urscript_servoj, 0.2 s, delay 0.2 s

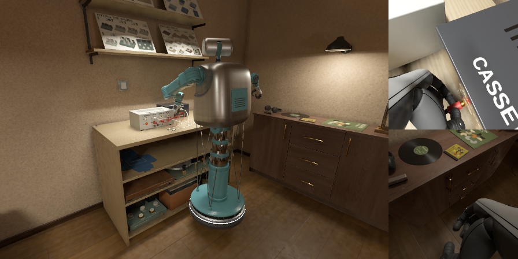R joints 66 25 87 116 124 100 -143, 152 -678 1027, 59 -17 -79, -78 -37 -50, 13, tips 17 27 107, 18 67 108, 6 44 75. L joints 71 5 -87 64 -128 70 -11, 581 -26 866, 39 -62 -68, 0 -74 67, 1, tips 18 -35 106, 19 -56 108, 7 -45 62. Torso joints 345. Base. Camera -907 1083 1276, 71 -64 -29, -67 -75 1
servoj([1.1454, 0.4442, 1.5131, 2.0229, 2.1635, 1.7507, -2.5002]) # right
rq_move(220) # right
set_thumb([0.017, 0.027, 0.107]) # right
set_index([0.018, 0.067, 0.108]) # right
set_middle([0.006, 0.044, 0.075]) # right
servoj([1.2440, 0.0832, -1.5100, 1.1188, -2.2358, 1.2196, -0.1857]) # left
rq_move(253) # left
set_thumb([0.018, -0.035, 0.106]) # left
set_index([0.019, -0.056, 0.108]) # left
set_middle([0.007, -0.045, 0.062]) # left
set_torso([0.345])
set_base([0.000, 0.000, 0.0000])

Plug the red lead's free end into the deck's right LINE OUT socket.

set_thumb([0.017, 0.028, 0.107]) # right
set_index([0.018, 0.066, 0.108]) # right
servoj([1.2426, 0.0896, -1.5120, 1.1338, -2.2392, 1.2230, -0.1761]) # left
rq_move(248) # left
set_thumb([0.018, -0.033, 0.106]) # left
set_index([0.018, -0.057, 0.108]) # left
